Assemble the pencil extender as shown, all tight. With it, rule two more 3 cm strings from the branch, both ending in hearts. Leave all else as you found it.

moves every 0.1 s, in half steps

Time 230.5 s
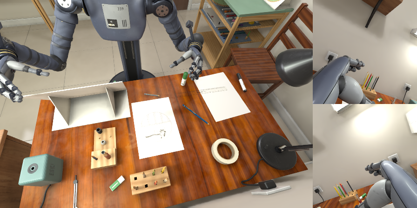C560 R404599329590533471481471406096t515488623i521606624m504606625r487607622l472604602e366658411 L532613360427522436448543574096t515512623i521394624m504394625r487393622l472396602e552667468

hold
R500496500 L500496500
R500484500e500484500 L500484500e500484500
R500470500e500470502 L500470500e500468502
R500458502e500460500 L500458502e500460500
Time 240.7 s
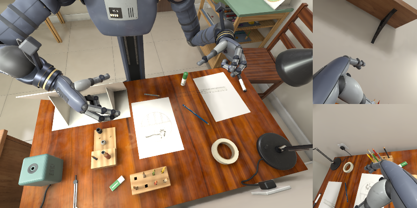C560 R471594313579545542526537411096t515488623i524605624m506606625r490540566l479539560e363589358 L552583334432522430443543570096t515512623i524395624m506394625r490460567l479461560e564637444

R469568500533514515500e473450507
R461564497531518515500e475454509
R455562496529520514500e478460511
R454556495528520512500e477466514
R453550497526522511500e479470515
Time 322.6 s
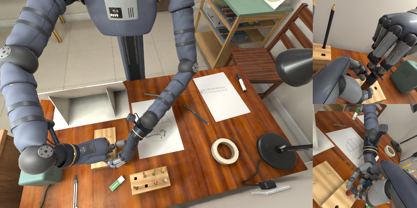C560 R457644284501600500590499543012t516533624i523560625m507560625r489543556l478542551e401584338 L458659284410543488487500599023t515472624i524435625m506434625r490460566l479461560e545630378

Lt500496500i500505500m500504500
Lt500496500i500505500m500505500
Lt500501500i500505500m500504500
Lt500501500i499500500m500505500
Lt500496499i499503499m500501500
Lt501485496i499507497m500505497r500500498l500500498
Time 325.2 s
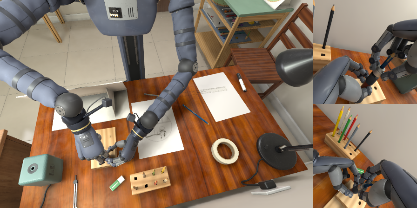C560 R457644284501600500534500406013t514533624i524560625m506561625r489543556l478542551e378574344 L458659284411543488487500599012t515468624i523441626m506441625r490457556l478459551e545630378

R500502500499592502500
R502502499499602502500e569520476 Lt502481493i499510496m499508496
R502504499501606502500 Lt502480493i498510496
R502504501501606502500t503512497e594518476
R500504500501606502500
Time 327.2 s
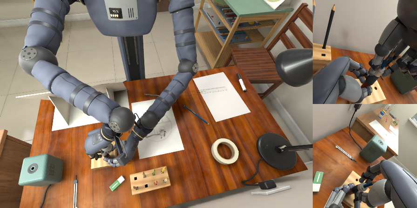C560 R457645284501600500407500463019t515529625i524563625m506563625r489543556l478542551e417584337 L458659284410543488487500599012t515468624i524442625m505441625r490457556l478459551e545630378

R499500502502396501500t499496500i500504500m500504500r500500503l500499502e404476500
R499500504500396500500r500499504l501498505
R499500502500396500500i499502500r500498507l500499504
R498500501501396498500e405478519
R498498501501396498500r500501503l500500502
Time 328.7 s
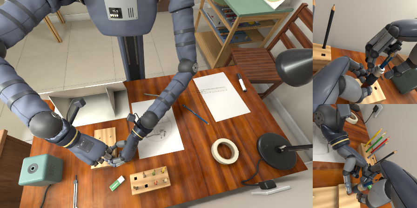C560 R457644284500600500594500465025t515527625i523567625m506567625r490541566l478539560e378577344 L458659284410543488487500599012t515468624i524442625m506441625r490457556l478459551e545630378

R500500500501430498500e541568495
R500502500500414500500l501500500 Li498513495
R501502498498410499500t500506500i500495500m500496501 Lt501482494i499511496m500507497
R502500499498422499500
R502498501499444502500t500506500i500495500m500495500 Lt501479492i498512495m500508496
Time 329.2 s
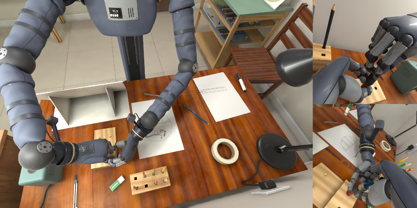C560 R457645284501600500593499537017t515531625i523563625m506564626r490541566l479539560e396587340 L458659284410543488487500599012t515468624i524442626m507441625r490457556l478459551e545630378

R500498500499474502500t500506500i500495500m500494500 Lt502476491i497513495m499509496
Rt500501500i500495500m500499500 Lt502473489i497514494m499510495
Rt500504499i500498500m500498499 Lm499510496
R498500499499508502500t501510497i499497499m500496498r500500498l500500499 Lt501479492i498512495m500507497
R500500500499532502500t501512496i499497498m500495497r500500497l500500497 Lt501482494i498511496m500506498
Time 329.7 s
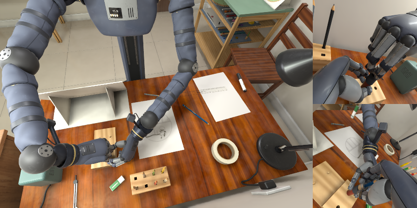C560 R457645284500600500593500538014t515533625i524561626m506563626r490541565l479539559e400586339 L458659284410543488487500599012t515468624i524441625m507441625r490457556l478459551e545630378

R500500500500556500500i499496498l501500497 Lt501480493m499507497
R498500501500578500500m500494497r500500497 Lt501480493
R498498501500590500500t501511496i499494498m499493497r500500497l501501497e413492530 Lt501482494
R499498502498584499500t501513496m499492497
R502498501498576499500r500500497l500500498
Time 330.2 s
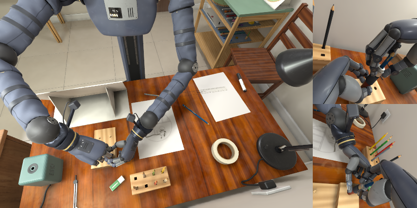C560 R457645284499600500594501466013t515533624i524561625m506563625r490541561l479540554e380586345 L458659284411543488487500599012t515468624i523441626m506441625r490457556l478459551e545629378

R502500501501572498500i499494498r500501497l500500498
R499500502501570498500l500500498
R499498502500568500500r500501497l500501498
R502498501500570500500
R502500501500578500500
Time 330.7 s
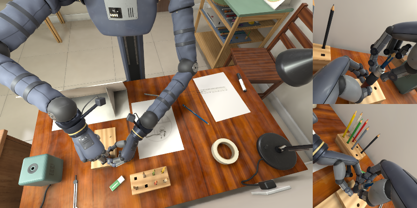C560 R457645284500600501552500415013t515533624i524560625m506562625r490542557l478541552e376582347 L458659284411543488487500599012t515468624i523441626m506441625r490457556l478459551e545630378

R502500501500584500500r500501499l500501499
R502498499500592500500
R501498498500600500500 Lt502478492i498512495
R501500498499606502500 Lt502476491i498513495m500508497
R502500501501608502500e596518475 Lt502473489i498515494m500510496
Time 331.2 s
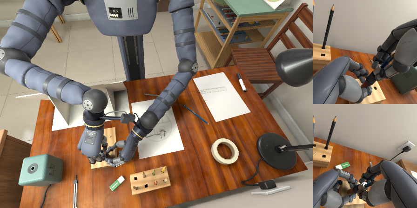C560 R457645284501600500463500407013t515533624i524560625m506562625r490542556l478541551e390589342 L458659284411543488487500599012t515468624i524442625m506441625r490457556l478459551e545630378

R502500501501606502500
R502498501501606502500
R500500500502606501500e604506492
R502502501502606501500t500512496m500494498r500501499e602478491
R502500501501592502500t500514496e591462492
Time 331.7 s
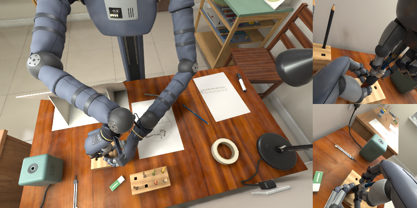C560 R457645284501600500402501482013t515533624i524560625m506562625r490543556l478541551e417590339 L458659284411543488487500599011t514468624i525442625m507441625r490457556l478459551e545630378

R500498500501572502500
R498498499500546500500
R498500501500518500500t501514496m500493497
Rt501512497i499495499m500494498
R500498500500500500500t501510497i499496499m500495498
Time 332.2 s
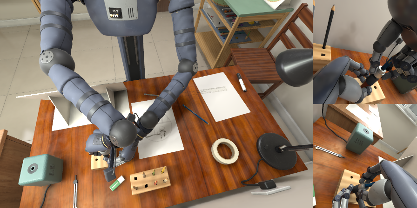C560 R457645284500600500400500510013t514533625i524560625m506562626r490543556l478541551e428587339 L458659284411543488487500599011t514468624i525442625m507441625r490457556l478459551e545630378

Lt504474490i496514494
R500500500t501509497
R500500500500498500500t500505499i500498499m500497499
R500500500500496500500t500501500i500501500m500501500
R500498500500482500500t500499500i500502500m500502500 Lt503477492i497513495m499508497
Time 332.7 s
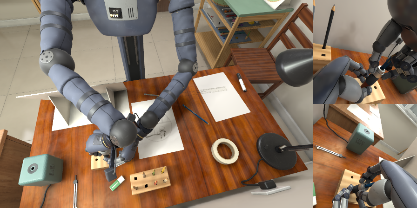C560 R458645284500600500400500506016t514532625i524561625m506563626r490543556l478541551e428587339 L458659284411543488487500599012t514468624i524442625m507441625r490457556l478459551e545630378

R499500502500460500500t500498500i500503500m500503500 Lt503481494i498511496m499506498
R498500501500434500500t500496500i500504500m500504500e429494493
R498500499500410500500t500494499i500505500m500504500r500498502l500499501
R498500501501398498500t500496499r500499504l500499503
R499500502501396498500m500501500r500497504l501497504e401484504
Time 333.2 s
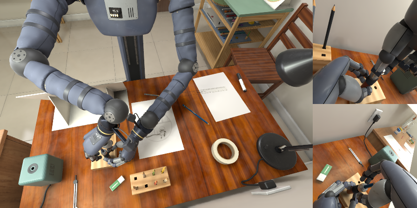C560 R457645284500600500424500435027t514526624i524567625m506568626r490542559l478540553e408586338 L458659284411543488487500599012t514468624i524442625m506440625r490457556l478459551e545630378

R499498502500396500500t501500500m500499500r500499506l501499506
R499498502500396500500l500500504e406476515
R500500500501396498500r500500504l500500502
R498500499501396498500l500500502e418482525
R498498499501402498500r500500502
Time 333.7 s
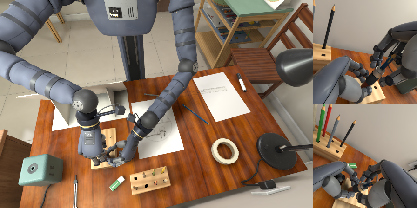C560 R457645285499600501513501401026t515526624i524567625m506567626r490540565l478539558e384580342 L458659284411543488487500599012t514468624i524442625m506440625r490457556l478459551e545629378

R501498498499410498500e451476518
R501500498501416498500e471466508
R499498498501428498500
R497496495501436496500
R497498495501438498500
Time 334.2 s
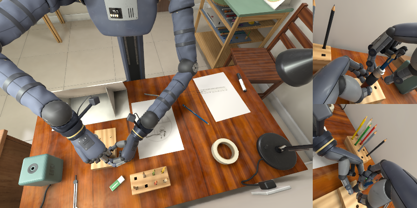C560 R456645285499600501576501435026t515526624i524567625m506567626r490541566l478539559e376575345 L458659284411543488487500599012t514468624i524442625m506440625r490457556l478459551e545630378

R500498494499440498500
R503500497500438500500
R501500498500436500500e525552499
R501498498500428500500e542568499
R498502499500414500500e573556485
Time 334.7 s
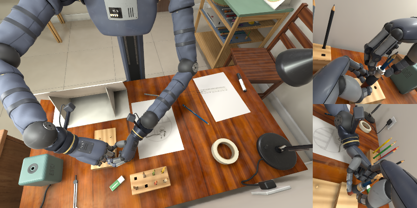C560 R457644284500600500600500493026t515526624i524567625m506567626r490541566l478539559e382586344 L458659284411543488487500599012t514468624i524442625m506440625r490457556l478459551e545630378

R500502500500410500500t500505500i500496500m500494500
R502500501500422500500
R502498501500446500500i500495500m500494499
R500498500499474502500t500504500i500495500m500499499
Ri500495500
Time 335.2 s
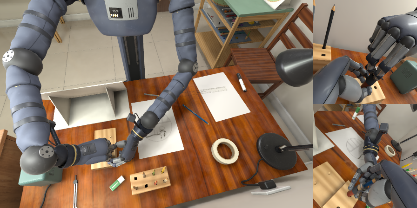C560 R457645284501600500590499543016t515531625i524562626m506562625r490541566l478539559e401588339 L458659284410543488487500599012t515468624i524442625m506440625r490457556l478459551e545630378

Rt500501500i500499500m500499500
R498500499500510500500t500505498i499498499m500496499r500500499
R500500500500532500500t500507498m500495499r500500497l501500497
R498500499500556500500i499496498m500495498
R498500501500578500500t501508498m500495498r500500497e411506529
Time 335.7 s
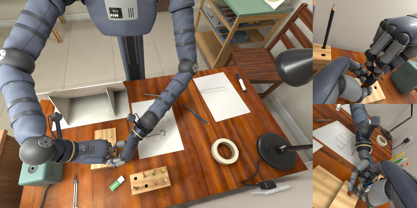C560 R457645284500600501599500513015t515532624i523562625m506561625r490540563l479539556e393589341 L458659283410543488487500599012t515468624i524441626m506440625r490457556l478459551e545630378

R498500501500590500500t501509497i499495498r500500497l501501498
R499500502498586499500t501511497m500494498l501501498 Lt504480493i497513495m500507497
R501500502498578499500i499495499r500500497l500500498 Lt504481493i497512495
R501500502500574500500l500500498
R501500502501572498500r499501497l500500498 Lt503480493
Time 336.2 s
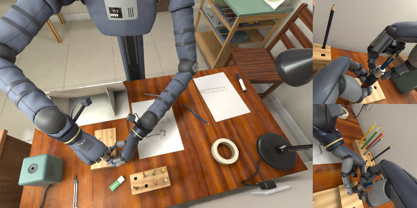C560 R457645284500600500580500441014t515533624i523562625m506561625r491540559l479540553e376587347 L458659284411543488487500599012t515468624i523442625m506441625r490457556l478459551e545629378

R501500502500572500500i499494498l500501498 Lt504477492i498513495m500508497
R502500501500576500500 Lt504474490i498515494m500509496
R502500501500584500500 Lt504475490i498514494
R502500501500592500500r500501499l500501499 Lt504481494i498511496m499506498
R502500499500598500500
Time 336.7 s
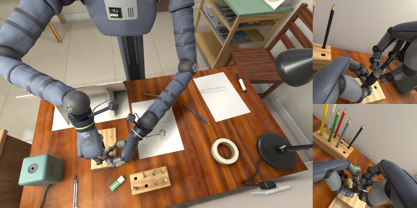C560 R457645284501600500514500401014t515532624i523561625m506560625r490542557l478541551e379590347 L458659284411543488487500599012t515468624i524442625m507440625r490457556l478459551e545629378

R502500499500604500500
R502500501502606501500e588518475 Lt503481493
R502500501501606502500
R502500501501606502500
R502500501502606501500e610508487
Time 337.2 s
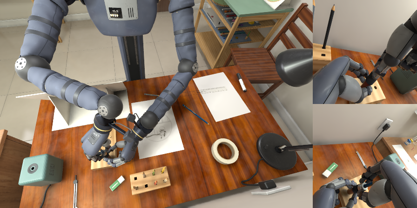C560 R457645284501600499424501435014t515532624i523561625m506560625r490542557l478542551e403596342 L458659283411543488487500599012t515468624i524441626m506440625r490457556l478459551e545630378

R502500501504606501500e606482486
R501500502504604501500e600458484
R501500502501586502500e584454490
R500498500499564502500
R500498500500534500500t502511497i499496499r500501499
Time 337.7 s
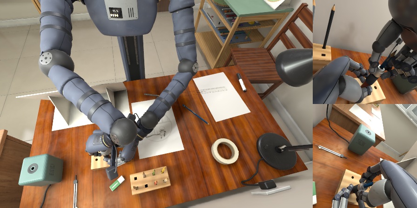C560 R457645284500600500400500508014t515532624i523561625m506560625r490542556l478542551e427589339 L458659284410543488487500599012t515468624i524441626m506440625r490457556l478459551e545630378

R499500502
hold
R500500500500500500500
hold
hold
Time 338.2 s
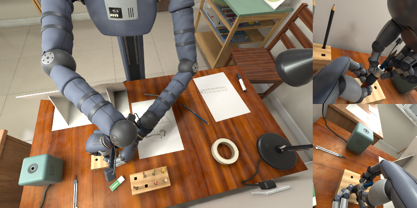C560 R457645284500600500400500510014t516532624i523561625m506560625r490543556l478542551e429588339 L458659284411543488487500599012t515468624i524441626m506440625r490457556l478459551e545630378

R500500500500498500500t501508497i500496499m499496498
R500500500500492500500t500503499i500499499m500499499
R500500500500472500500t500499500i500501500m500501500
R498498501500450500500t500498500i500502500m501502500e444498493
R498498501501424498500t500497500i500503500m500503500
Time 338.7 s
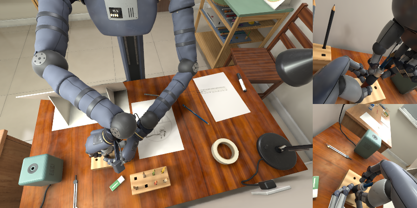C560 R457645284500600500402500481018t516530624i524563625m507562625r490543556l478542551e422589338 L458659284410543488487500599012t515468624i524441626m506440625r490457556l478459551e545629378

R498500501501404498500t500496500i500504500m500504500
R499500502500398500500e400486501
R499500502500396500500t499498500m500504500r500499502l500499501
R499500502500396500500r500498506l501498505e403480512
R499498502501396498500i500501500r500499505l500499504
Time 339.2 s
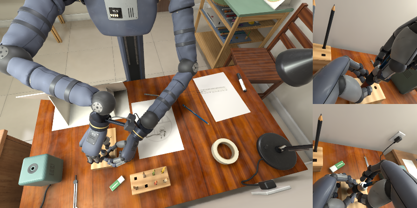C560 R457645284500600500463500407026t515526624i524566625m506567625r490541560l479540554e396585339 L458659284411543488487500599012t515468624i524441626m506440625r490457556l478459551e545630378

R499500502501396498500r500499503l500499503e412480523
R498500499501398498500r500500502l501498503
R499498498501404498500r500500502e438476522
R500498500501412498500r500500502l501499502e459470513
R499498498501422498500r500500502l500500501
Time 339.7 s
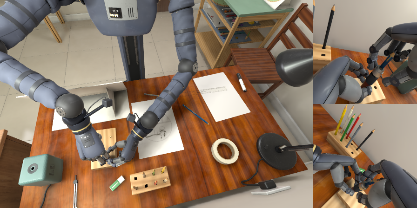C560 R457645285499600501551501414026t515526624i524567625m506568625r490541563l479538558e378578345 L458659284411543488487500599012t515468624i524441626m506440625r490457556l478459551e545630378

R499498496499432498500r500500502e486482504
R499498496499438498500r500500502l500501501 Lt503482494i497513495m500507497
R499498496501438498500
R499498498501438498500r500499501l500501501
R501500498500436500500
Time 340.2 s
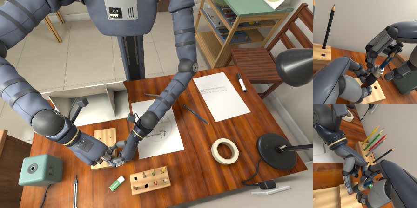C560 R456645284500600500591500458026t515526624i524567625m506568625r490540566l479539559e377578345 L458659283411543488487500599012t515468624i523441626m507440625r490457556l478459551e545630378

R502500499500432500500e535552495
R502500501500420500500e557560489
R498502499500408500500t500502500i500499500m500498500
R500500500500414500500t500504500i500496500m500496500
R502498501500432500500t500504500m500496500
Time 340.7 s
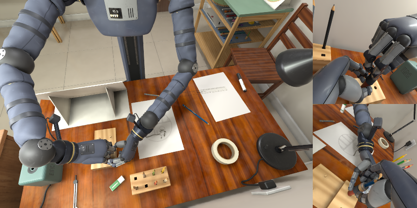C560 R457645284501600500595499532021t515529624i524565625m506565625r490540566l479539559e394588341 L458659283411543488487500599012t515468624i523441626m507440625r490457556l478459551e545630378

R500498500500460500500t500504500i500496500m500495500
Rt500504500i500496500m500495500
R498500499499498502500i500496500m499500500
Rt500499500i500496500m500501500
R500500500499520502500t500501499i499500500m500498499
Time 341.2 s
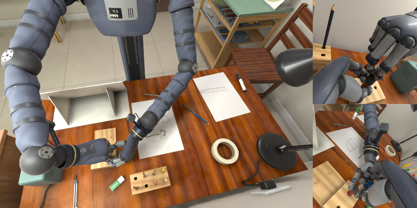C560 R457645284500600500591499541017t515530625i524561626m506563626r490540566l479539559e402587339 L458659283411543488487500599012t515468624i523441626m507440625r490457556l478459551e545630378

R500500500499546502500t500507498i499498499m500495499r500500499l500500499
R498500501500568500500t501511497i499496498m500493498r500500497l501500497
R496500501498586499500t501511497e409498529 Lt503479493m499508497
R498500501498590499500t501511497i500495498m500493497r500500497l501501497 Lt503477491i498515494m499509496
R499500502500582500500t500511497m499492497r500500497l501500498 Lt503474490i498516493m499511495
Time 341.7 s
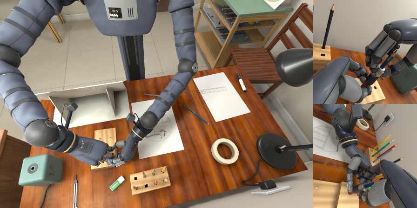C560 R456645284499600500596501472013t516533624i524560624m507562625r490540562l479540556e381587345 L458659283411543488487500599012t515467624i523441626m506440625r490457556l478459551e545629378

R501500502501574498500r500500497l500500498
R501500502499572498500i499496499r500500497l500500498
R499500502500570500500m500493497r500500497l500500498 Lt503475491m499510496
R502500501500568500500 Lt503478491i497514494m499509496
R502500501500574500500r500501498l500501498 Lt503482494i497512496m500507498
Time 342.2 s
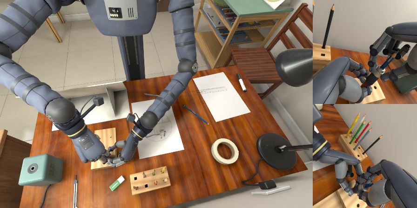C560 R457645284500600500557500418013t515533624i524560625m506562625r491540558l479540553e375584347 L458659284411543488487500599012t515468624i524442625m506441625r490457556l478459551e545630378

R502500501500582500500
R502500501500590500500
R501500498500598500500r499501499l500501499 Li498512495m499507497
R501500498499604502500
R502500499501606502500e592520476
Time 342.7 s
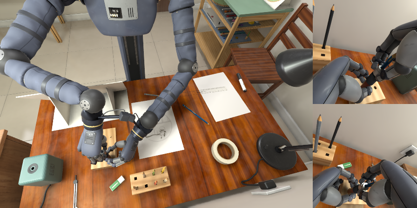C560 R457645284501600500471500404013t515533624i524559625m506562625r490541557l478542551e388591344 L458659284411543488487500599012t515468624i523442625m506441625r490457556l478459551e545630378

R502500501502606501500t501512496r500502499 Lt503481493
R502500501501606502500
R502500501501606502500e607506488
R501500502502606501500e601478487 Lt502481494
R501500502502600501500e594460489
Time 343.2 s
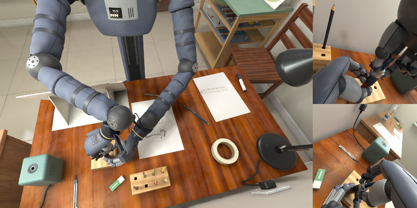C560 R457645284501600500403501474013t516533624i524559625m506562625r490543556l478542551e415592339 L458659284411543488487500599012t514468624i523442625m506441625r490457556l478459551e545630378

R500500500499580502500
R500498500499556502500
R500500500500530500500 Lt503480493
R500500500t500509498i499498500m500494498 Lt504477492i498512495m500507497
Rt500508498 Lt504476491m500508497
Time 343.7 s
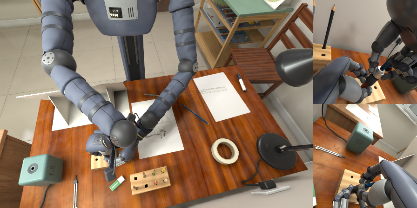C560 R457645284500600500401500510014t516533624i523560625m506562625r490543556l478542551e429589339 L458659284411543488487500599012t514468624i523442625m506441625r490457556l478459551e545629378

Lt503480493i498511496m500506498
R500500500t500505498i500498499m500496498
R500500500500496500500t500501500i500499500m500499500
R500500500500488500500t500499500i500501500m500501500 Lt504477492i498512495m499508497
R500500500500468500500t500498500i500503500m500503500 Lt504475491i498514495m499509496
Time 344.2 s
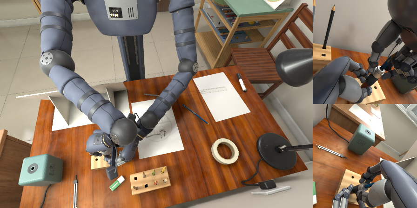C560 R458645284500600500400500502016t516531624i523561625m506563626r490543556l478542551e427589339 L458659284411543488487500599012t514468624i523442625m506441625r490457556l478459551e545629378

R498500499500444500500t500497500i500504500m500504500e442498492 Lt503479493i499512496m500507497
R498500501500420500500t500497500i500504500m500504500 Lt503481494i499511496m500506498
R498500501500404500500i500504500r500499501l500499501
R499500502501396498500t500498500r500497503e398482501
R499498502501396498500t499499500i500502500r500498506l501498505
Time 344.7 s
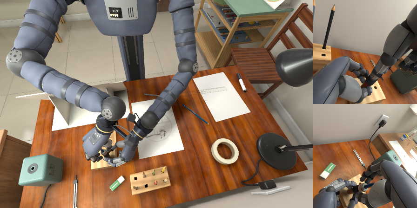C560 R457645284500600500432500426025t516527624i524566625m506567626r490541558l478541552e405587338 L458659284411543488487500599012t515468624i524442626m506441625r490457556l478459551e545629378

R499500502500396500500r500499504l501499504
R500500500500396500500r500500503l501498504e410478518
R498498499501396498500r500500502l501499503
R498498499501398498500r500500502
R498498499501406498500r500500502l500500502
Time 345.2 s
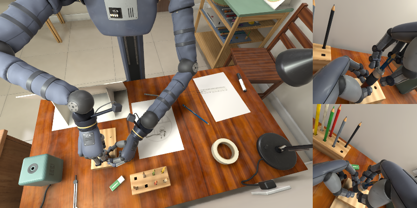C560 R457645285499600501524501403025t515527624i523567625m506567626r490540563l479538558e381582344 L458659284411543488487500599012t515468624i524442626m506441625r490457556l478459551e545630378

R498500499501414498500r500500502e464466511
R499500498501424498500r500500502
R499496496499434498500r500500502l500501501
R499498496501438498500
R499500496501438498500
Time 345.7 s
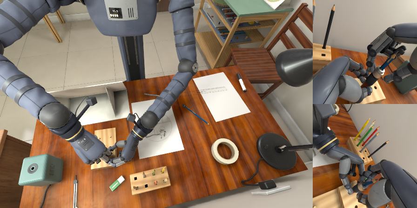C560 R456645284500600501580501440025t515527624i523567625m506567626r490540566l479539559e376577345 L458659284411543488487500599012t515468624i524442626m506441625r490457556l478459551e545630378

R501500496500436500500
R501500498500434500500e524538496
R502498499499430498500e537554496
R500500500498418499500e562554486
R498502499500408500500t500504500i500497500m500495500
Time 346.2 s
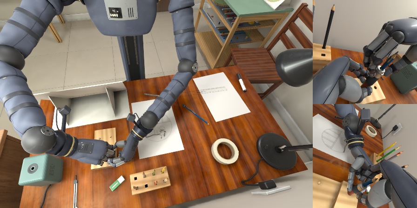C560 R456645284500600500600500506025t515527624i523567625m506567626r490540566l479539559e385588344 L458659284411543488487500599012t515468624i524442626m506441625r490457556l478459551e545630378

R502500501500418500500t500505500i500496500m500494500
R502498499500438500500i500496500m500494500
R500498500499466502500t500504500i500496500m500494500
R498498499499488502500t500504500i500495500m500499499
Rt500501500i500499500m500498499
